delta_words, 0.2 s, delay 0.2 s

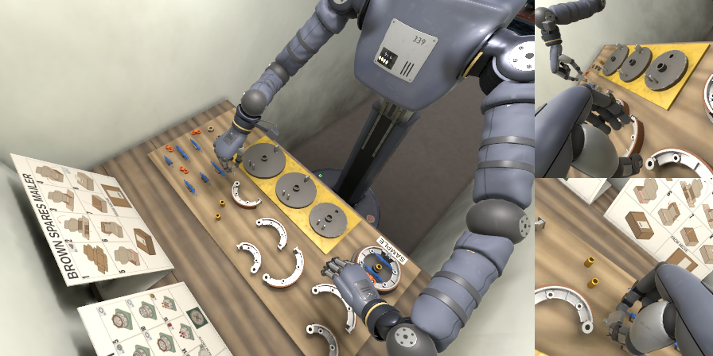R -88 671 483, 0 100 1, -75 1 -66, 6, tips 15 31 124, 16 59 126, 7 45 63, -10 41 57, -22 41 51. L 202 657 134, -17 97 17, 24 21 -95, 40, tips 15 -19 124, 21 -74 126, 4 -74 125, -12 -75 122, -27 -77 109. Base. Camera 800, 3 83 55, 100 -3 0

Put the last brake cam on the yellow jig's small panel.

R right 74 near 66 tipaway 0 close 6t501511497i501490496m500499501r500501500l500500500 L right 0 open 1t500500500i500500500m500500500r500501500l500500500 B500500500
